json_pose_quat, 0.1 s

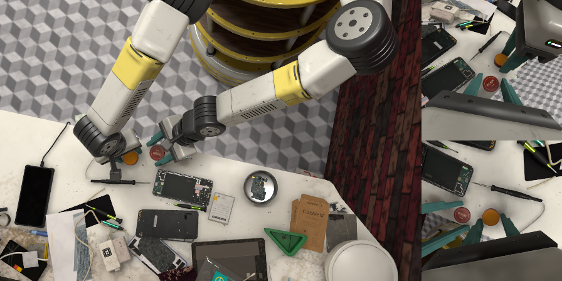R 746 -276 13, 7 5 -100, 61 -79 0, 48. L 727 -200 18, 37 -51 -78, -81 -59 0, 49. Camera 778 -36 1047, -11 -2 -99, -21 98 0
{"right": {"position": [0.746, -0.276, 0.013], "rotation": [0.014, -0.945, -0.323, -0.041], "gripper": 0.048}, "left": {"position": [0.727, -0.200, 0.018], "rotation": [0.150, 0.840, -0.430, 0.295], "gripper": 0.049}}

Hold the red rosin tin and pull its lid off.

{"right": {"position": [0.746, -0.276, 0.017]}, "left": {"position": [0.727, -0.200, 0.023], "rotation": [0.150, 0.840, -0.430, 0.296]}}
